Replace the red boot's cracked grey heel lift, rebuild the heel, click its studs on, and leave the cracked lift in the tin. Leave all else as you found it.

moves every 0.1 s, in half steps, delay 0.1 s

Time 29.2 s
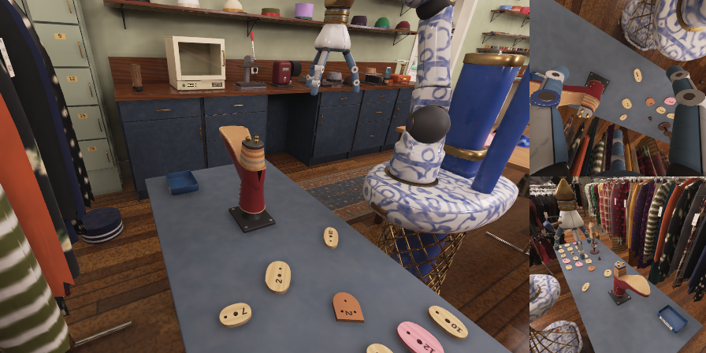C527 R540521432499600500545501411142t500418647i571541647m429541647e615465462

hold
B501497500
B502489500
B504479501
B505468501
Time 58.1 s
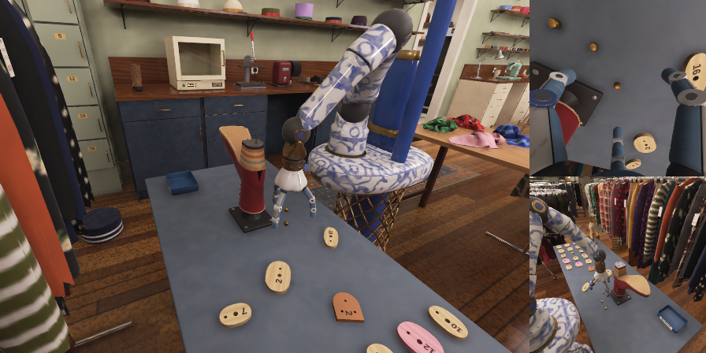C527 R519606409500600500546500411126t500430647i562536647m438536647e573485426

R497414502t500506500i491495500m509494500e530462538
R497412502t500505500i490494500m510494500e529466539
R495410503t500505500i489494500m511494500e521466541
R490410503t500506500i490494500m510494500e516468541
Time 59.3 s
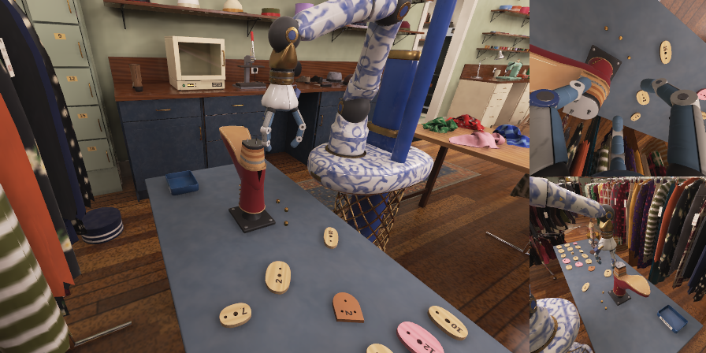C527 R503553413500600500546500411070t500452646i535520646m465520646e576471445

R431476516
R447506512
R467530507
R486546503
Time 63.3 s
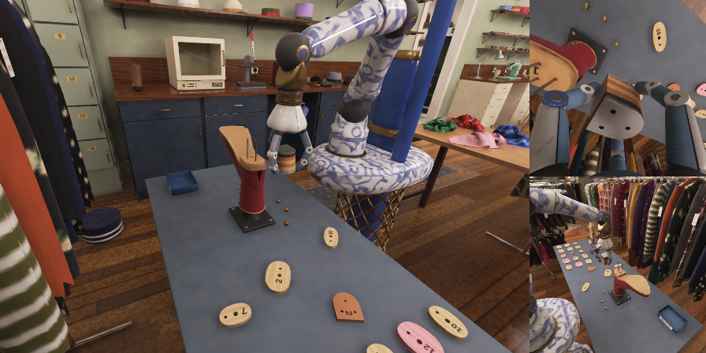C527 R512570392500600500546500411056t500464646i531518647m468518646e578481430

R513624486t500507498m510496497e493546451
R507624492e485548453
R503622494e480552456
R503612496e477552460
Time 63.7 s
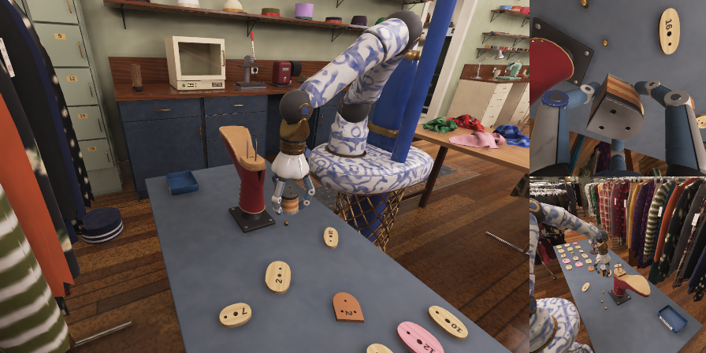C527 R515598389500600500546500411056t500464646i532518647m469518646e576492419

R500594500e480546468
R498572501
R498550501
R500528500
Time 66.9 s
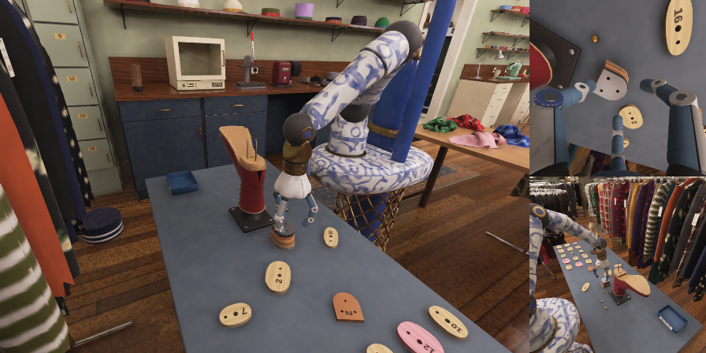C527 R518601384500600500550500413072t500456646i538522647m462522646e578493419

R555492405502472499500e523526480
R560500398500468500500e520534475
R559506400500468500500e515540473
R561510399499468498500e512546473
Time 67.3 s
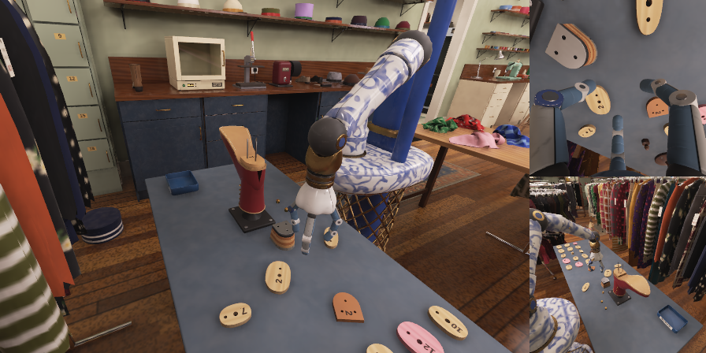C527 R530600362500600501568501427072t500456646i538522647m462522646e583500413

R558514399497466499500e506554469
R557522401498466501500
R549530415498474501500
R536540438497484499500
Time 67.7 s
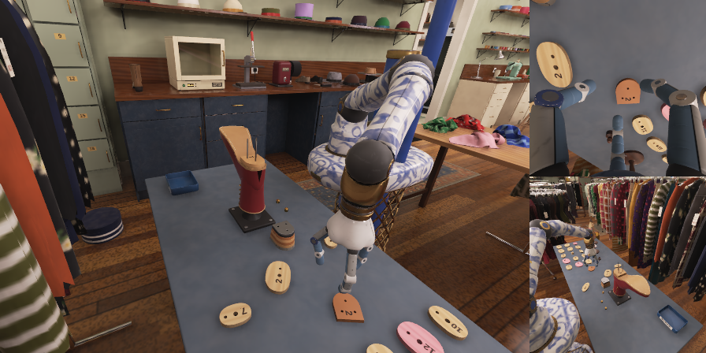C527 R542605342499600501583501444072t500456646i538522647m462522646e583514407

R521538463497492499500
R506528485
R501516497
R498508501
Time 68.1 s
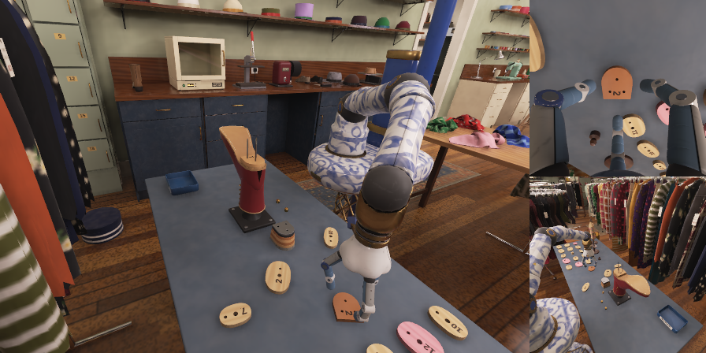C527 R545611337499600500585501447072t500456646i538522647m462522646e582520405

hold
hold
hold
R499516503t500501500i498499499m501499500
R498534505499502498500t500504499i494496498m506497499
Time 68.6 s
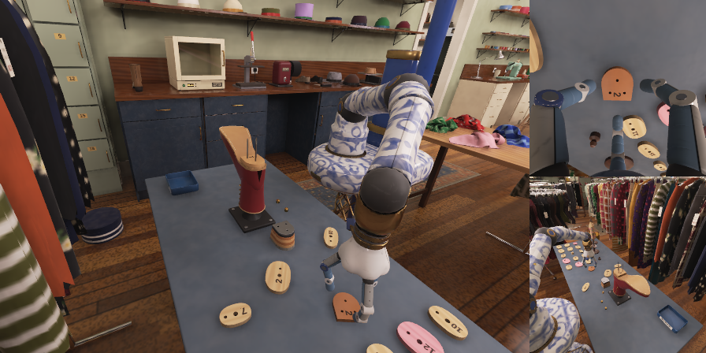C527 R544612337499600500585500447072t500456646i538522647m462522646e582520404

R498536505t500502500i498499500m502499500
R499528503500502500500t500503500i497498500m503498500
R500522500t500500501i501500501m499500501
R502516499
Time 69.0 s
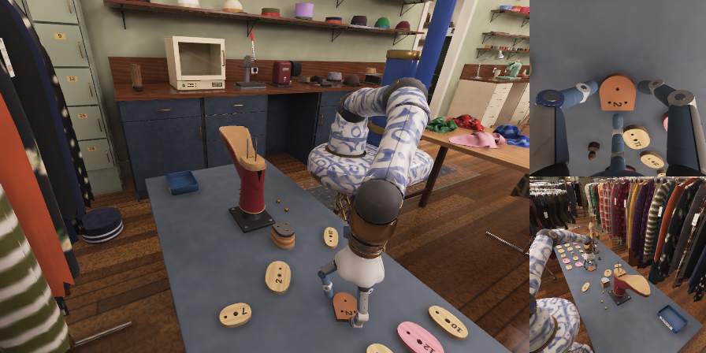C527 R544619338500600500584500446064t500460646i534520646m466520646e581524403

R500510500m499501500
Ri501501501
Ri501502501m499502500
Rm498502500
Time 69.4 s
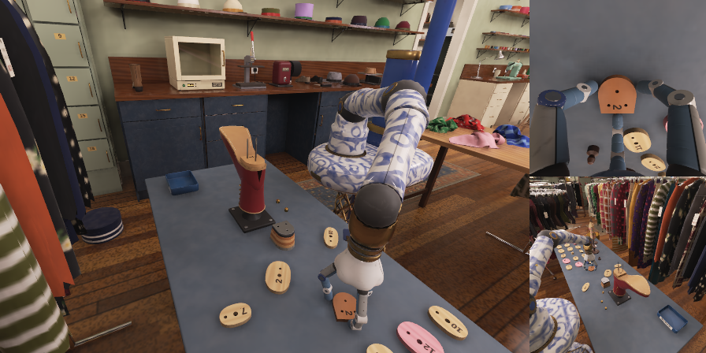C527 R544619338501600500584499446064t500459647i535520646m465520646e581524403

Rt500503500i499500501m502500501
Rt500505500i496498501m504498501
hold
Rt500505500m504498500
Rt500505500m505498500
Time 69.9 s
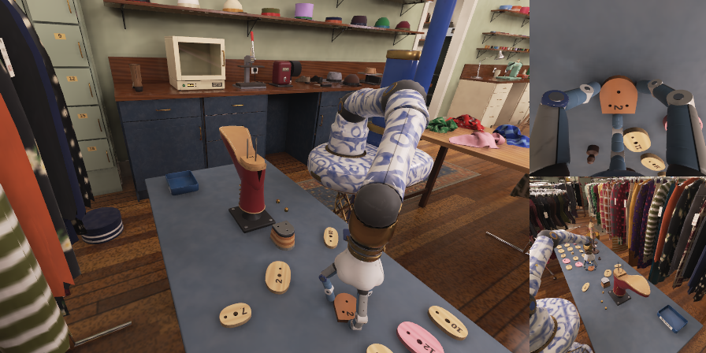C527 R545619338501600499584499446060t500464647i534519646m466519647e581524403

Rt500502500i495499500m505498500
Ri499500500m502499500
Rt500504498i494498499m506497498
Rt500505498i493497499m507496498
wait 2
R498504501
R498500501e509502500
R499488498e510498501
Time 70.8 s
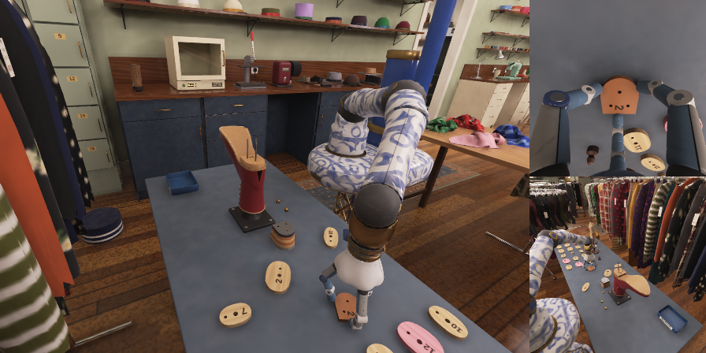C527 R545619338501600500584499446057t500466646i534519646m468519646e581524403

R498472501
R495450507500504500500
R490432515500512500500
R478418531500534500500
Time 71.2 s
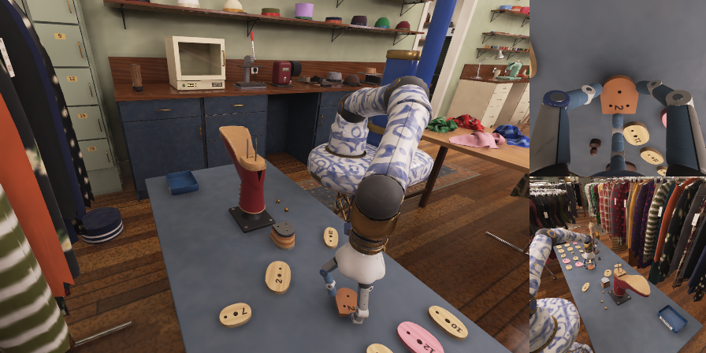C527 R544612339500600500583499444057t500466646i533519646m468518646e582517405

R466408549500556500500e515434526
R457406563500572500500
R453410568500582500500
R450416574502586499500
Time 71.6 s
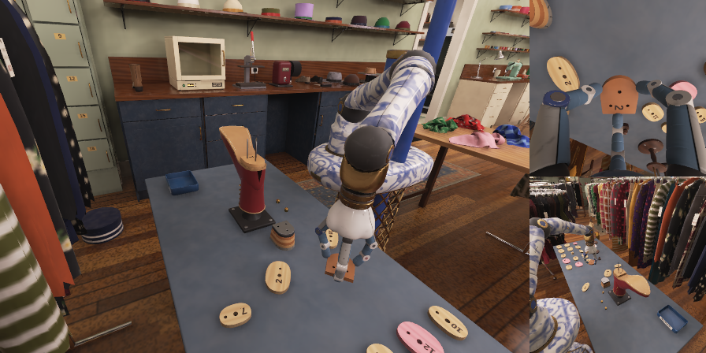C527 R536592349500600499551499414057t500466646i533519646m468518646e585502412

R446420579502588499500e506452531
R444424580502588499500i494496498m506497499e504460528
R444426580502586499500e500464528
R442428581500586500500e496468525
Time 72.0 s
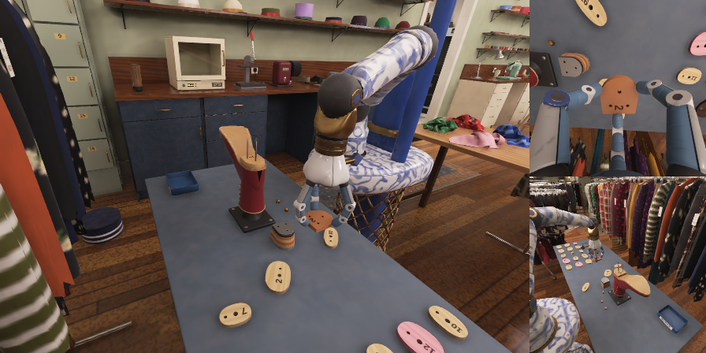C527 R525575366500600499489499401057t500466646i533519646m468518646e585492419

R441430583500588500500e495472524
R442432585502588499500e490478519
R442434585502586499500e486482515
R440434584502586499500e482486513
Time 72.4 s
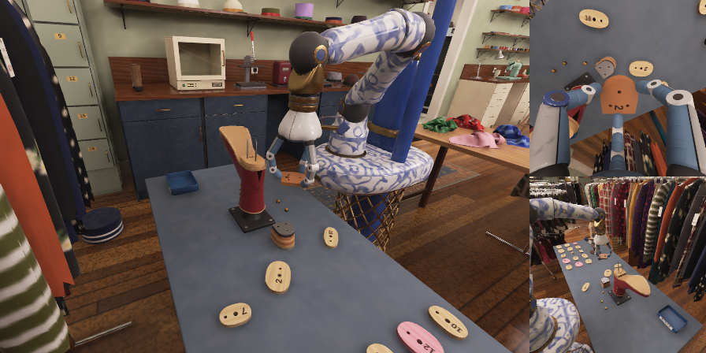C527 R513561384500600499431500428057t500466646i533518646m468518646e584486424

R441438586500586500500e477490508
R441442586500582500500e472494507
R441448583502574499500e466496505
R448462575502554499500e465498503
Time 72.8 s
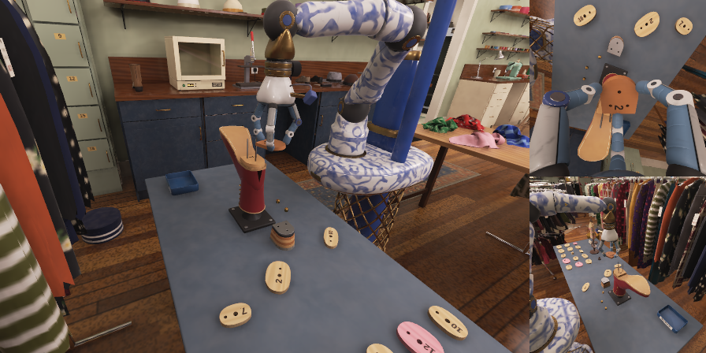C527 R500547403500600499402500482057t500466646i533518646m468518646e578484426

R457480563500532500500
R471500542501516502500
R481518527
R491526512502502499500
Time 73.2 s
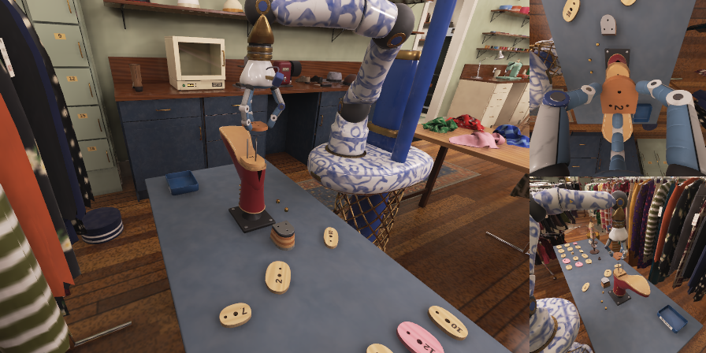C527 R492545414500600499400500504057t500466646i533518646m468518646e573484427

R497522504
R500512500
hold
hold
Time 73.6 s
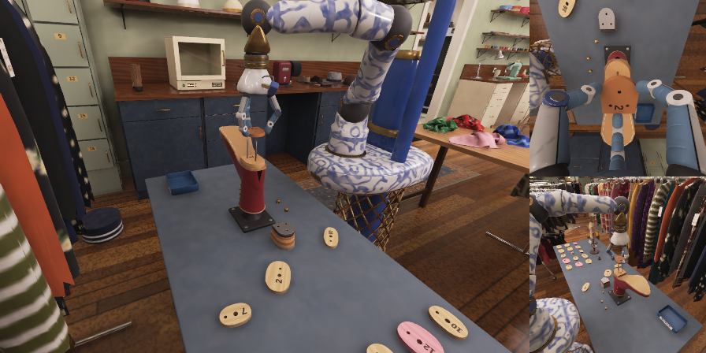C527 R491548415501600500400501505057t500466646i533518646m468518646e572485426

R503508498501498502500
R508516498501496502500
R506518499500496500500
R502518499
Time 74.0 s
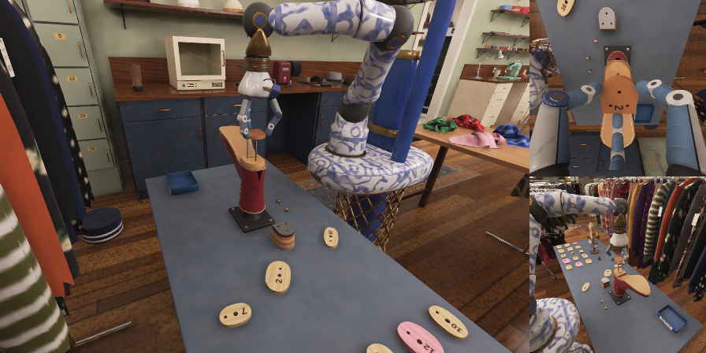C527 R492551415500600500400500503057t500466646i533518646m468518646e574485426

R499516498
R500512500
hold
hold
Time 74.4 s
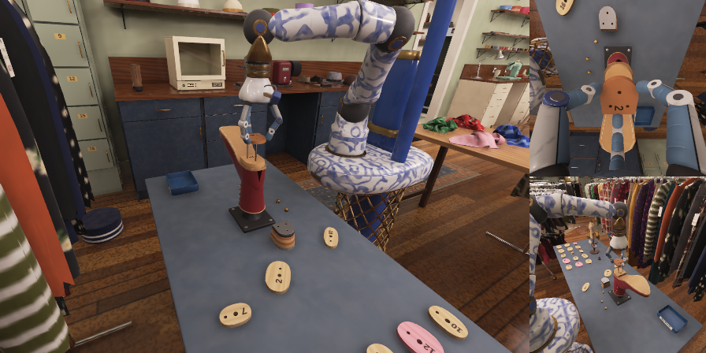C527 R492553415500600500400500503057t500466646i534519646m468518646e574485426

hold
R500494500
R500484500
R500486500
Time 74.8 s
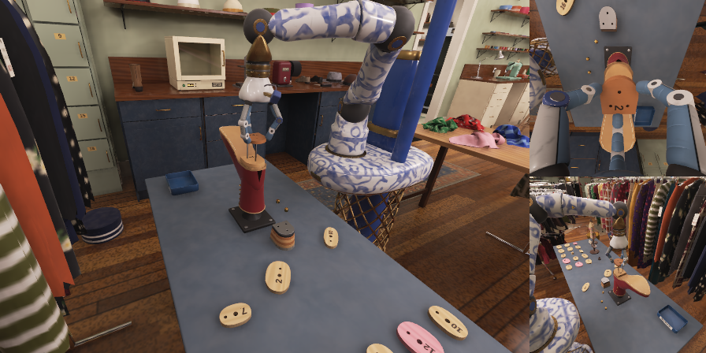C527 R492552415500600500400500503057t500466646i534519646m468518646e574485426

hold
R500498500
hold
hold
R499502503
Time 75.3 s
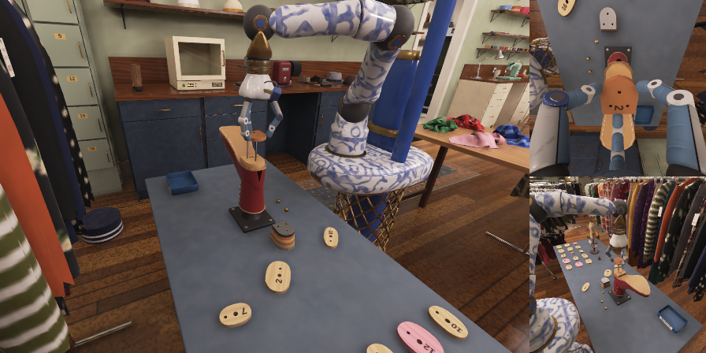C527 R492551415500600500400500503057t500466646i534519646m468518646e574485426

R499506503e502506495
R499508503
R500508500500498500500
R500508500
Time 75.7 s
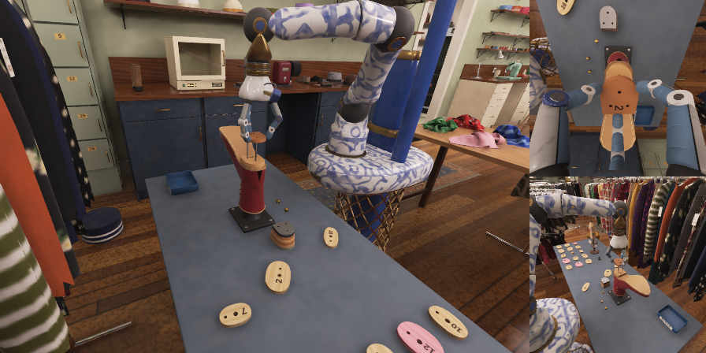C527 R492553415500600500400500502057t500466646i534519646m468518646e574486425

R500510500
hold
hold
R500494500
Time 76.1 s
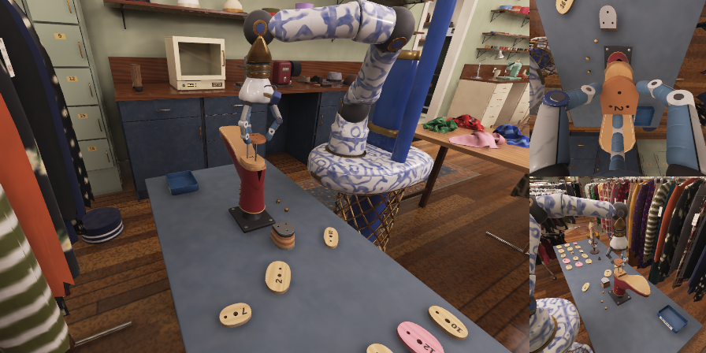C527 R492554416500600500400500502057t500466646i533519646m468518646e574486425

R502482499t500504500i494495499m506498499
R502484499
R500494500
R498498501
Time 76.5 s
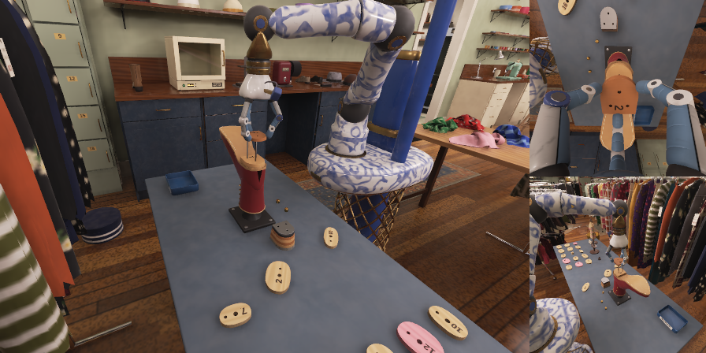C527 R492551415500600500400500502057t500466647i534518646m468519647e574485426

hold
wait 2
R502504499500502500500
R503508496500504500500
R503508496
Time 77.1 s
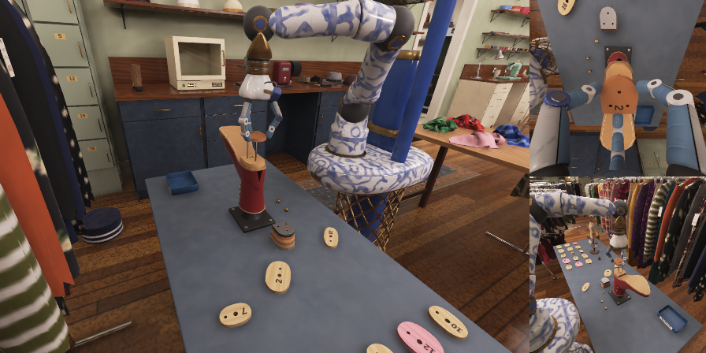C527 R492552415500600500400500503057t500466647i534518646m468519647e574485426

R500508500
R500508500
R500508500
R500508500
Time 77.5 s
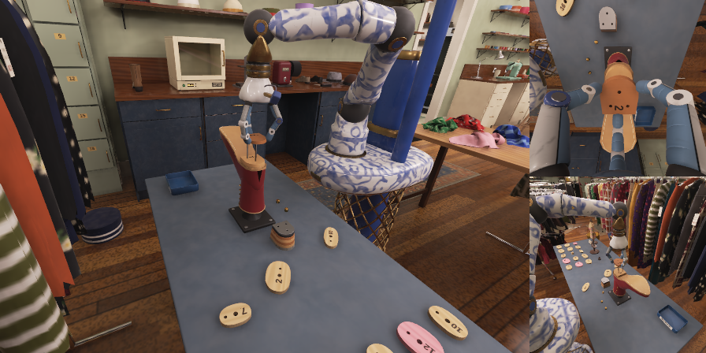C527 R492553415500600500400500504057t500466647i534518646m468519646e574486425

hold
hold
R500494500
R500484500
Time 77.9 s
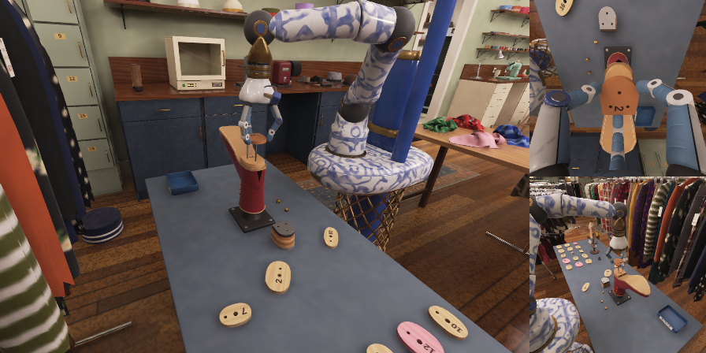C527 R492553415500600500400500503057t500466647i534518646m468519646e574486426

R500486500
Ri493497499m505496499
R500498500
hold
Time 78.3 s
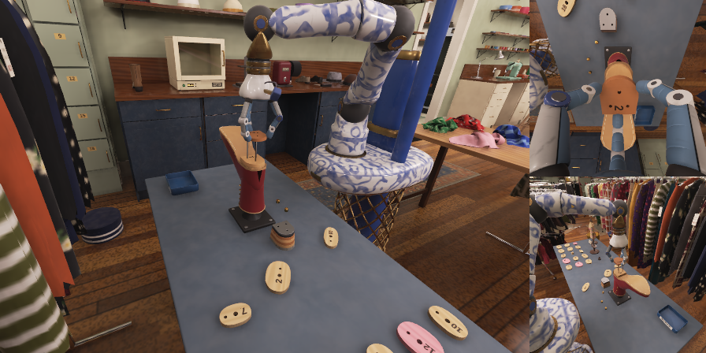C527 R492551415500600500400500504057t500466647i533518646m468518647e574485426

hold
R498504501500498500500
R498508501
R498508501
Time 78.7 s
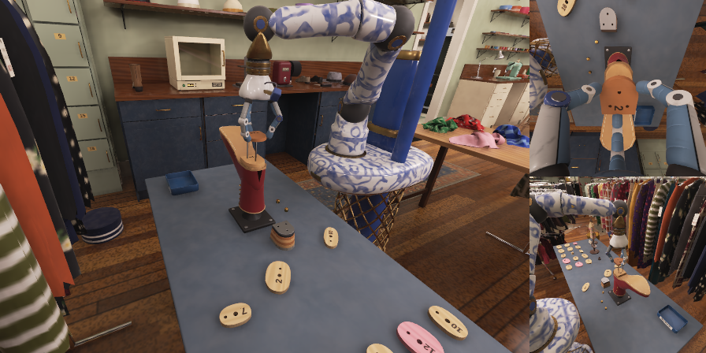C527 R492552415500600500400500503057t500466647i533519646m468518647e574485426

R500506500
R500508500e501506493
R500508500e501506493
R500506500e501504497
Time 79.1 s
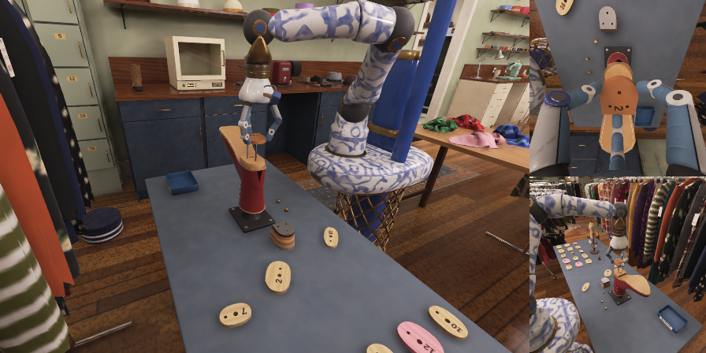C527 R492553415500600500400500503057t500466647i533519646m468518647e574486425

Ri495495499m505498499
hold
hold
R500494500
R500484500
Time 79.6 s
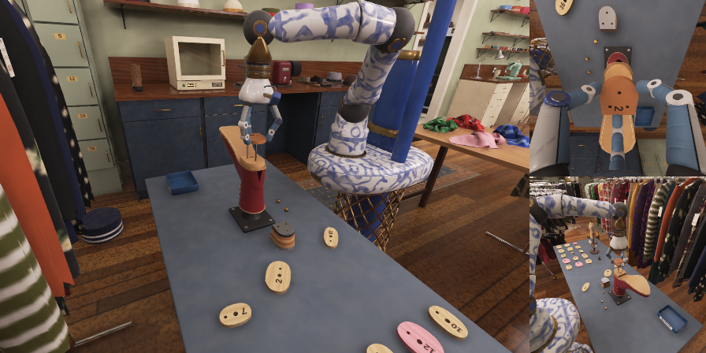C527 R492553415500600500400500503057t500466647i534518646m468518646e574486425

R500486500
hold
hold
hold
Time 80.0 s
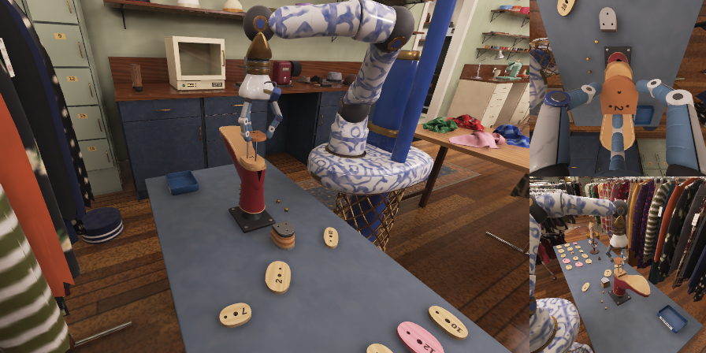C527 R492551415500600500400500503057t500465647i534518646m468518647e574485426

R501502502i493496498
R502506503
R501508502
R500508500
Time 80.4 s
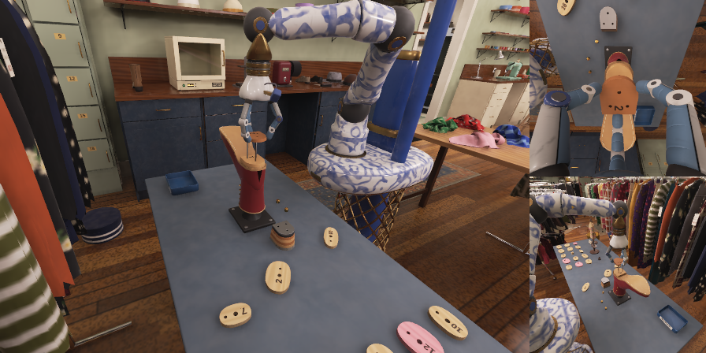C527 R492552415500600500400500503057t500465647i534518646m468518647e574485426

R500508500
R500508500
R500506500
hold
hold
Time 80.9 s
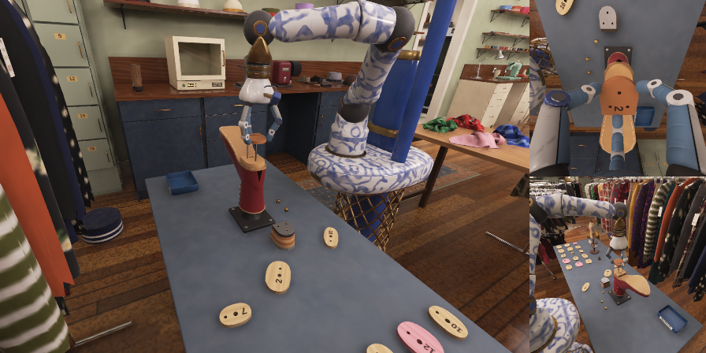C527 R492554415500600500400500503057t500466647i534518646m468518646e574486425

R500494500
R501484502
R501486502
hold
hold
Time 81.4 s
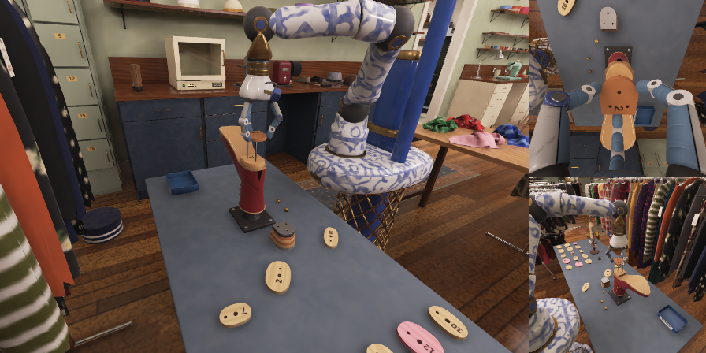C527 R492551415500600500400500503057t500465647i534518646m468518647e574485426

hold
R497502502500498500500
R495506503
R497508502500498500500
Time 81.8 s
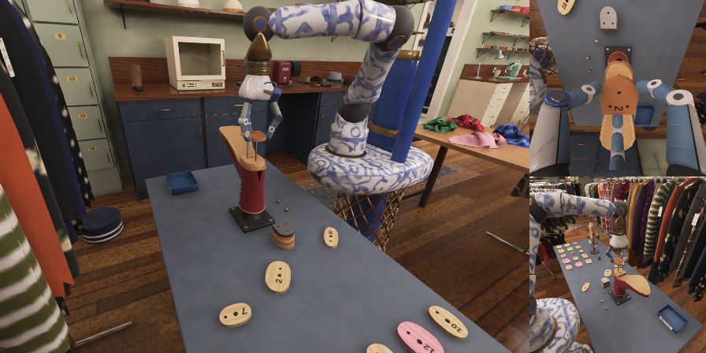C527 R492552416500600500400500502057t500465647i534518646m468518647e573485426

R499508503
R501508502
R500510500
hold
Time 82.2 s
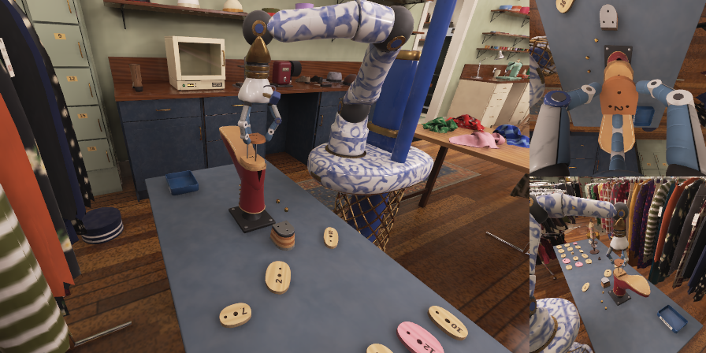C527 R492554416500600500400500501057t500465647i534518646m468518647e573485426

hold
Rt500506498i494496499
hold
R500502500
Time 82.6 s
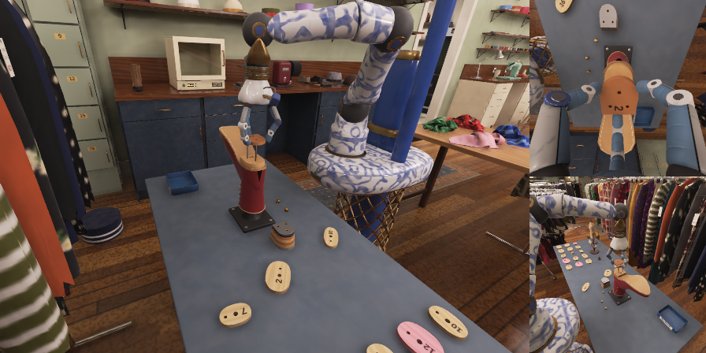C527 R492554416500600500400500501057t500466647i534518646m468518647e573486426

R500518500e501508490
R500536500e501514486
R500546500e499514487
R498550501e498516488
